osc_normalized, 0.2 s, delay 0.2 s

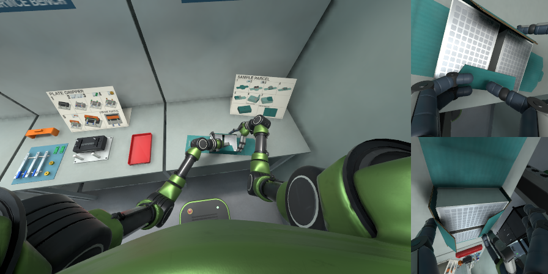R 512 -257 63, -28 49 -83, -96 -12 26, 126, tips 0 -83 141, 12 83 142, -12 83 142. L 480 -155 57, 23 -33 -92, 1 -94 34, 20, tips 0 19 129, 12 -18 131, -12 -18 131. Base. Camera 100 -10 892, 49 -6 -87, -12 -99 0

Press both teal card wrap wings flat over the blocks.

[-0.007, 0.021, -0.032, -0.005, -0.101, -0.059, -1.00, 0.000, 0.000, 0.000, 0.000, 0.000, 0.000, 0.000, 0.000, 0.000, 0.000, 0.000, 0.000, 0.000, 0.000, 0.000, 0.62, 0.000, 0.000, 0.000, 0.000, 0.000, 0.000, 0.000, 0.000, 0.000, 0.000, 0.000, 0.000]
